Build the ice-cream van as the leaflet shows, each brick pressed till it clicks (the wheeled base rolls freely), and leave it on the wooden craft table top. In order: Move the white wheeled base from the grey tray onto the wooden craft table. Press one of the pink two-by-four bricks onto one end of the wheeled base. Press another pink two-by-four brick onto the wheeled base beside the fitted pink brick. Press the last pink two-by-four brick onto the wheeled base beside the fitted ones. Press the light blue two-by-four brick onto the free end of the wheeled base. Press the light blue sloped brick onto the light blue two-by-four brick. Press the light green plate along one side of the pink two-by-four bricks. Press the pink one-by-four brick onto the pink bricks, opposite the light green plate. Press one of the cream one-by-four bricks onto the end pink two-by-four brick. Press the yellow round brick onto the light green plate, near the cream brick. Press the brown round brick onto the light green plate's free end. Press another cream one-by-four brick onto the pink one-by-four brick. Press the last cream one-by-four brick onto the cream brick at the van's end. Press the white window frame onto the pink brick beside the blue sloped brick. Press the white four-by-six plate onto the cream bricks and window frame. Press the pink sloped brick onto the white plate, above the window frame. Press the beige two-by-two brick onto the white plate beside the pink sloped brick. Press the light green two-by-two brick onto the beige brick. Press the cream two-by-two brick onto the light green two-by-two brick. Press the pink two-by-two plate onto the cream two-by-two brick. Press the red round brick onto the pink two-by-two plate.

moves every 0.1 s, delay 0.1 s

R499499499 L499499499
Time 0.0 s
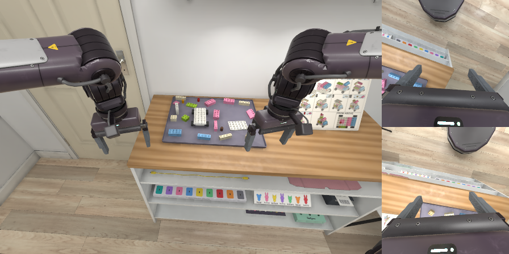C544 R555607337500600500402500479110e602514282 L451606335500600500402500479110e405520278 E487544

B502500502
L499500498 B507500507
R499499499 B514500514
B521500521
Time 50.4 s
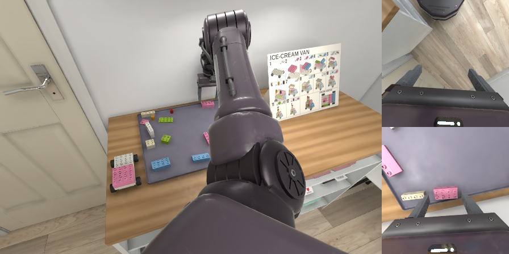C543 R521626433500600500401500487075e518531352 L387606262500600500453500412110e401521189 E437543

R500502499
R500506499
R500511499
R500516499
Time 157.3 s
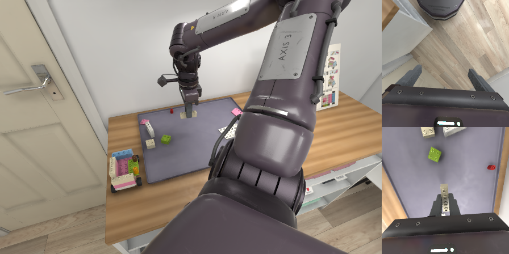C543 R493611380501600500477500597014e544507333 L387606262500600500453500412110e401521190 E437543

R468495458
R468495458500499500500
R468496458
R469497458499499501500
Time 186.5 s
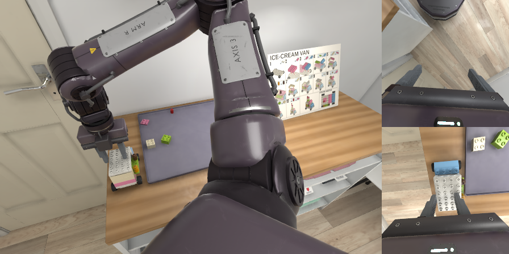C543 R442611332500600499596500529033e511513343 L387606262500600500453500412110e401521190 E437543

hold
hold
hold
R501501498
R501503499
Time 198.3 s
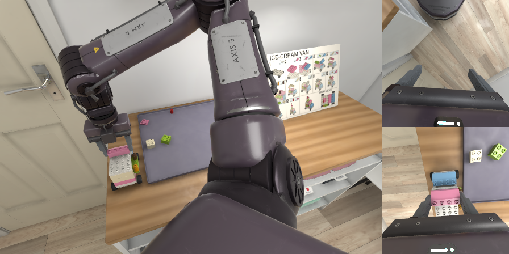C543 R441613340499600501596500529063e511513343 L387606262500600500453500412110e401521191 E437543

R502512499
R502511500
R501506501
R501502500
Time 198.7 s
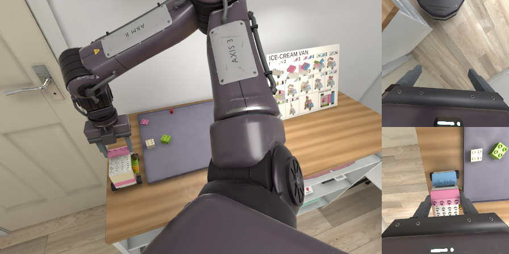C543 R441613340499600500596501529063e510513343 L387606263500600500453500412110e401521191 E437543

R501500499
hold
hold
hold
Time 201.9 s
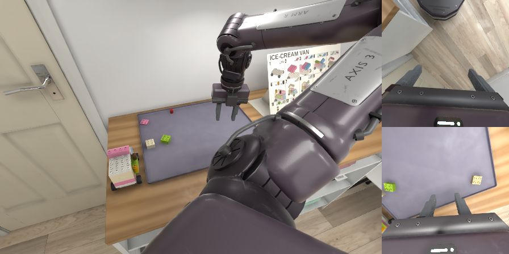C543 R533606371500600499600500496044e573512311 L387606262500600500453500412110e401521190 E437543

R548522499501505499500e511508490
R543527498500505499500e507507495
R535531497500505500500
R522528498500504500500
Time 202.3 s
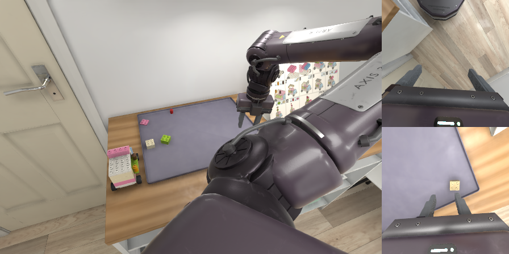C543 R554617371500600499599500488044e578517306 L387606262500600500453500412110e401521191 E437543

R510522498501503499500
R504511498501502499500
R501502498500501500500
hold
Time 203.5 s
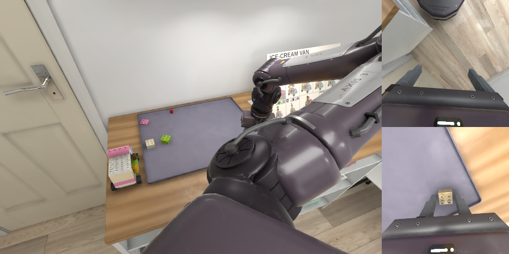C543 R559634370500600499599500483044e580523311 L387606262500600500453500412110e401521190 E437543

R500501498
R500500499
hold
hold
R501499499500500500460
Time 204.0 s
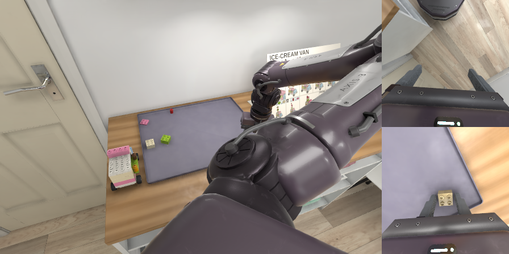C543 R559635370500600500599500483044e580523311 L387606262500600500453500412110e401521190 E437543

R501499499500500500460
R500499498500500500460
hold
R500499499501500500463
hold
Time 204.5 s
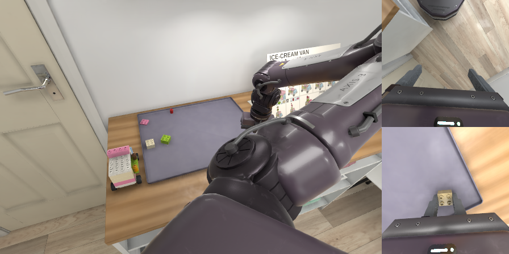C543 R559635370500600499599500483030e580523311 L387606262500600500453500412110e401521190 E437543

R501498499
R500489499500499500500
R497479500500498500500
R488470501500497500500e498492496
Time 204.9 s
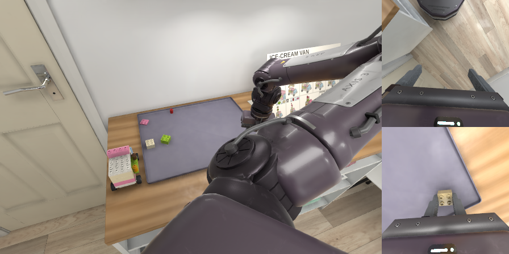C543 R559632371500600500599500484030e579522310 L386606262500600500453500412110e401521190 E437543

R478464502500496500500e496492498
R469464503500495500500e493492504
R461469503499495500500e492495510
R456474502499496500500
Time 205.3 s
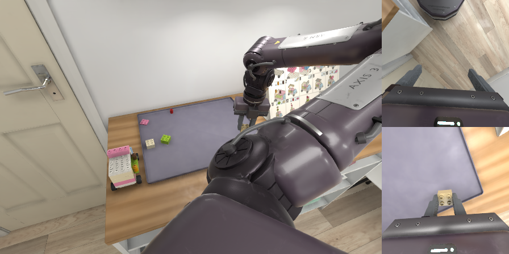C543 R548617372500600500600500490030e578518309 L386606262500600500453500412110e401521191 E437543

R453478500500496500500
R452482497500495501500
R451484495500495501500e484497521
R451486492500495500500e480493521
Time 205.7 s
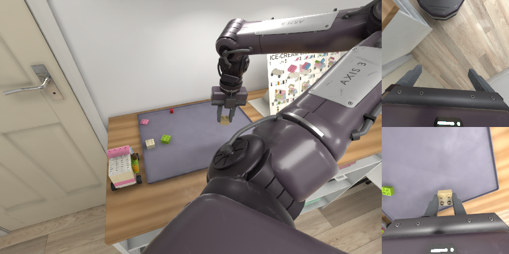C543 R527608372500600500600500497030e574518316 L387606262500600500453500412110e401521190 E437543

R451488490500496500500e477491519
R451490487500496501500e476492518
R451491485500495501500e474491517
R452492483500495501500e472490516
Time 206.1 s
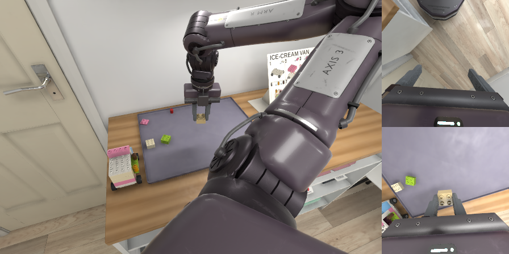C543 R505603368500600500600500504030e564514324 L387606262500600500453500412110e401521190 E437543

R453493480500495501500e472495518
R454494477500496500500
R455495475500496500500
R456497472500495501500
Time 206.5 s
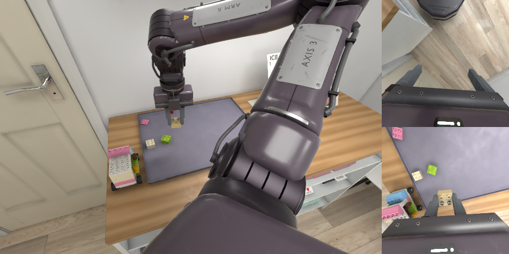C543 R481601358501600500599499512030e549511334 L387606262500600500453500412110e401521190 E437543

R457498470500495501500
R459499467500495501500
R461500465500495501500
R462502464500495501500
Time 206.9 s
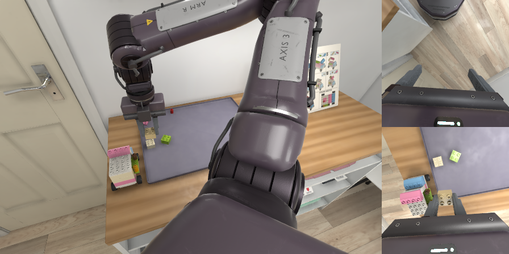C543 R465601346501600500598499519030e538509337 L387606262500600500453500412110e401521190 E437543

R465505463500495501500e461495502
R469509463500496501500e463504506
R474512467500496501500e466510508
R483513477499496501500e474512508
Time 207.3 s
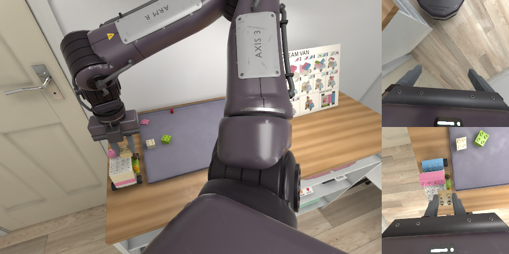C543 R450604331501600500597499525030e522507339 L387606262500600500453500412110e401521191 E437543

R492512486499497500500e483509506
R497507494500498501500
R500502498
hold
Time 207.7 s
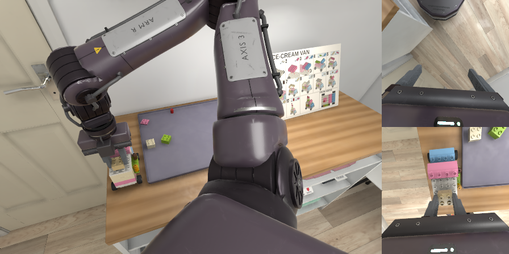C543 R446609326500600499596500529030e515510341 L387606262500600500453500412110e402521190 E437543

hold
R498500506
R496501511
R498502508
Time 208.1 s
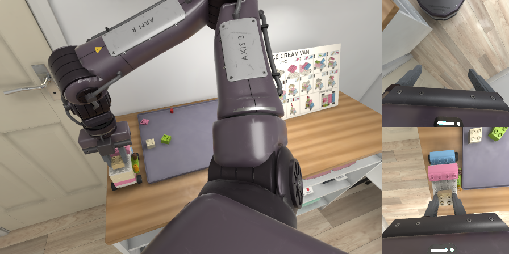C543 R445609328500600500596501529030e515511341 L387606262500600500453500412110e401521190 E437543

R500502502
R501501499
R501501499
R501502499
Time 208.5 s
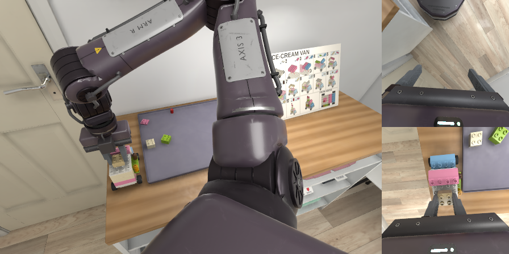C543 R445610329500600500596501529030e514511341 L387606262500600500453500412110e401521190 E437543

R501502499
R501502499
R501502499
R501504498
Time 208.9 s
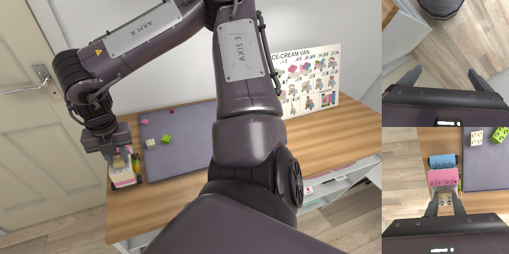C543 R445611329500600500596500529030e514511342 L387606262500600500453500412110e401521190 E437543

R501507498
R501510499
R501512500
R501512500
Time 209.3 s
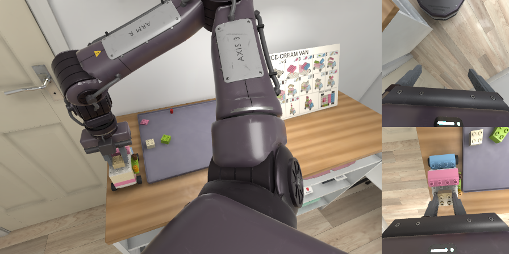C543 R444611330500600499596500529030e512512342 L387606263500600500453500412110e401521191 E437543

hold
R501509500
R500505500
R500504500501500500500
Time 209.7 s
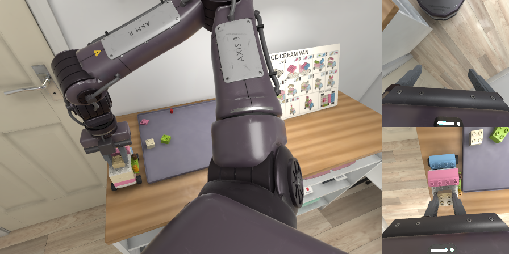C543 R444611330500600499596500529030e512511342 L387606263500600500453500412110e401521191 E437543

hold
hold
hold
hold
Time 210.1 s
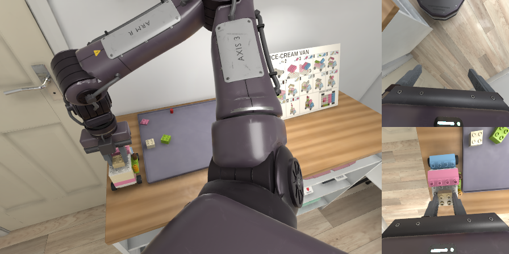C543 R444611329500600500596500529030e513511342 L387606262500600500453500412110e401521191 E437543

hold
R501501499
R501498499
R500496499
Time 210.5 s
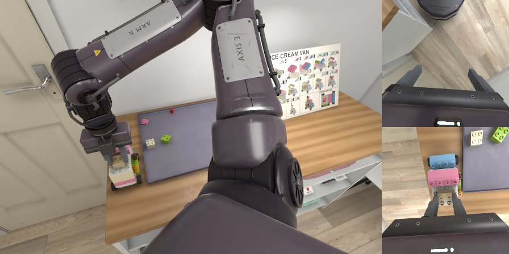C543 R445611329500600500596500529030e513511342 L387606262500600500453500412110e401521191 E437543

R501495499
hold
hold
R500499499
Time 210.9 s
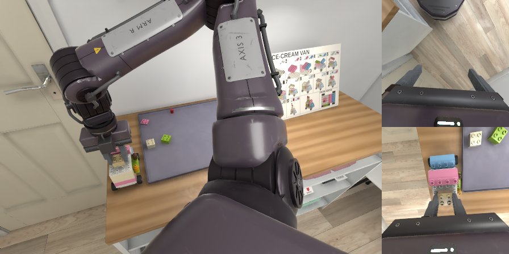C543 R445610329500600500596500529030e514511341 L387606262500600500453500412110e401521190 E437543

hold
hold
R501501498
R501502498
R500502499
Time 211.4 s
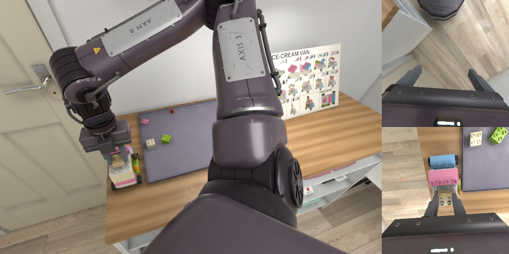C543 R445610329500600500596500529030e514511341 L387606262500600500453500412110e401521190 E437543

R500502499
R501502499
R501502498
R501504498
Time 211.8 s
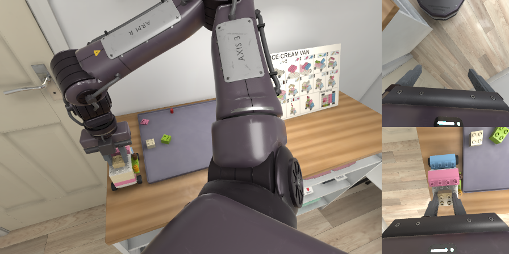C543 R445611329500600500596500529030e513511341 L387606262500600500453500412110e401521190 E437543

R501507499
R502510499
R502512499
R502513500
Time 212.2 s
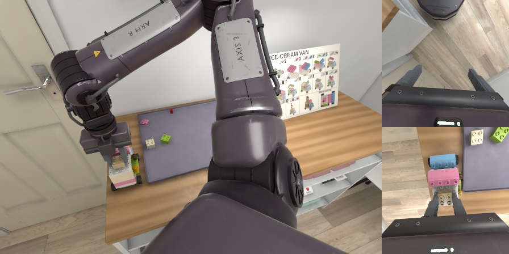C543 R444611329500600500596500529030e512511342 L387606262500600500453500412110e401521191 E437543

R502512501
R501509501
R501505500
R501505500
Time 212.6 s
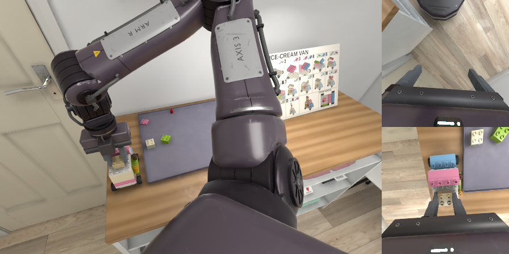C543 R444611329500600499596500529030e512511342 L387606263500600500453500412110e401521191 E437543

hold
hold
hold
hold
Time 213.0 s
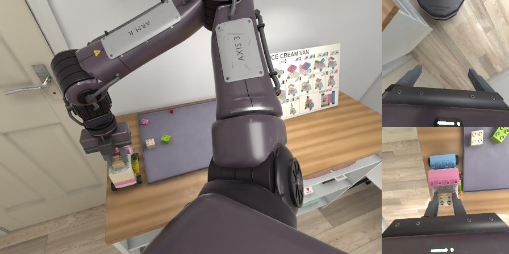C543 R444611329500600500596500529030e513511342 L387606262500600500453500412110e401521191 E437543

hold
R501501499
R500498499
R500496499
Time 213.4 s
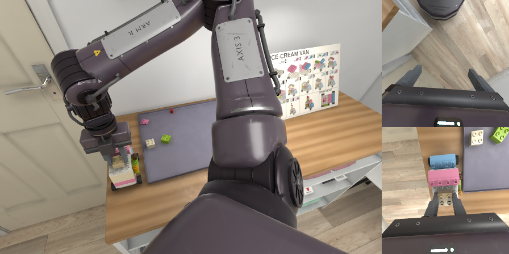C543 R444611329500600500596500529030e513511342 L387606262500600500453500412110e401521191 E437543

R501495499
hold
hold
hold
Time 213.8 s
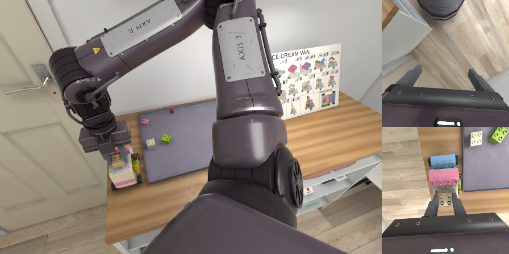C543 R445610329500600500596500529030e514510341 L387606262500600500453500412110e401521190 E437543

hold
R501501498
hold
R501502498
R501502499
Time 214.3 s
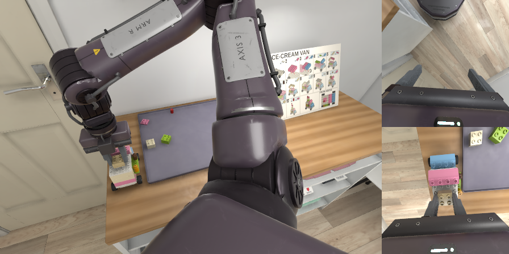C543 R445610329500600500596500529030e513511341 L387606262500600500453500412110e401521190 E437543

R501502499
R501503499
R501504498
R501507498
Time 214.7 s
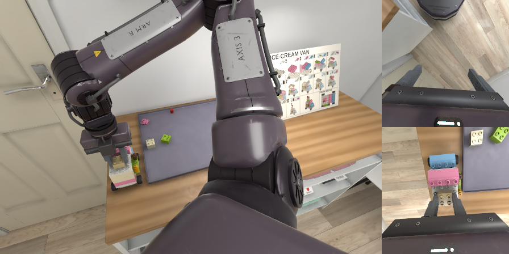C543 R445611329500600500596500529030e513511341 L387606262500600500453500412110e401521190 E437543

R501509499
R501509499
hold
hold
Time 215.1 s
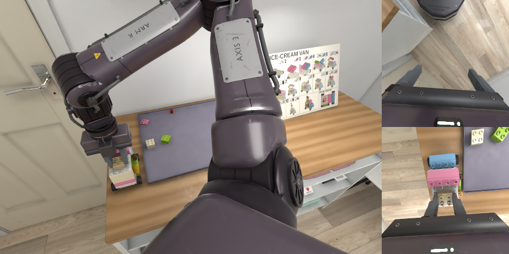C543 R444612329500600500596500529030e512511342 L387606262500600500453500412110e401521191 E437543

R501505500
R501502501
R501501500
hold
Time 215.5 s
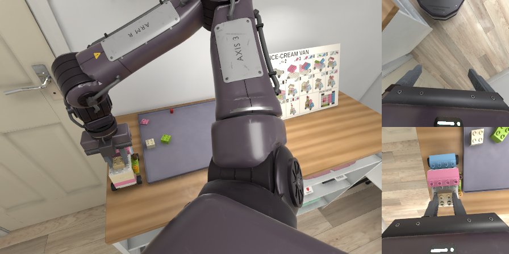C543 R445612329500600500596500529030e512511342 L387606262500600500453500412110e401521191 E437543

hold
hold
hold
hold
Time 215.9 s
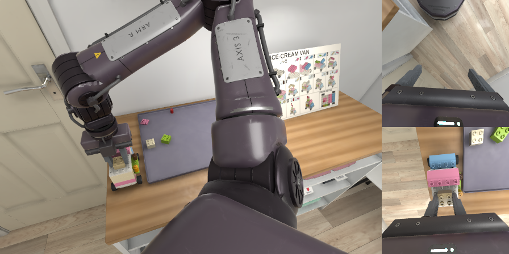C543 R445612329500600500596500529030e513511342 L387606262500600500453500412110e401521191 E437543

hold
hold
R501501499500500500511
hold
hold
